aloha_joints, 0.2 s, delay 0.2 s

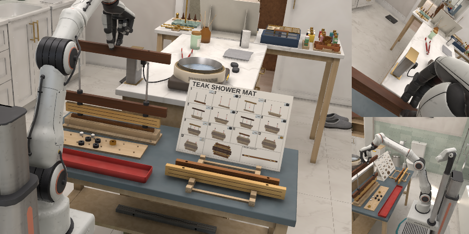R joints -5 14 58 -27 83 -20, 698 63 392, 1 0 -100, 100 1 1, 12, tips 21 51 176, 34 84 178, 9 85 177, -14 61 79, -31 60 72. Torso joints 284. Base. Camera -881 -625 856, 88 23 -41, 28 -96 7
[-0.079, 0.244, 1.015, -0.463, 1.451, -0.352, 0.09, 0.021, 0.051, 0.176, 0.034, 0.084, 0.178, 0.009, 0.085, 0.177, -0.014, 0.061, 0.079, -0.031, 0.060, 0.072, 0.284, 0.000, 0.000, 0.000]

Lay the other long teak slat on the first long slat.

[-0.073, 0.216, 1.077, -0.425, 1.398, -0.354, 0.00, 0.024, 0.083, 0.164, 0.030, 0.067, 0.171, 0.008, 0.068, 0.170, -0.015, 0.061, 0.079, -0.031, 0.060, 0.072, 0.285, 0.000, 0.000, 0.000]
